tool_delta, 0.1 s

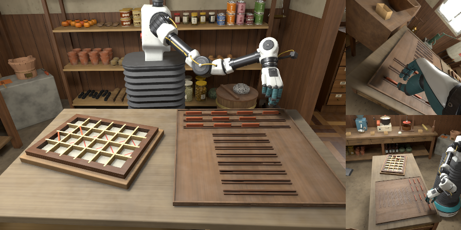R 402 457 895, 0 100 0, -4 0 -100, 13, tips 15 31 125, 21 60 125, 4 59 125, -9 38 59, -21 38 55. Base. Camera 531, -1 50 87, 100 3 0

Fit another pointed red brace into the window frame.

R501500503500500500499t501500500i499500500m500500499r500500500l501500500 B500500500
